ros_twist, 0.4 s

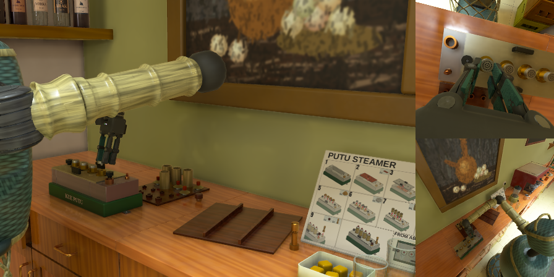R 565 168 165, -27 0 -96, 6 100 -1, 25. Base. Camera -324 -1175 536, 71 68 -19, 69 -72 1

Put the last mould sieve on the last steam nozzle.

twist: {linear: {x: 0.002, y: 0.001, z: -0.023}, angular: {x: 0.00, y: 0.00, z: 0.00}}
gripper: {position: 0.019}
cmd_vel: {linear: {x: 0.000, y: 0.000}, angular: {z: 0.000}}
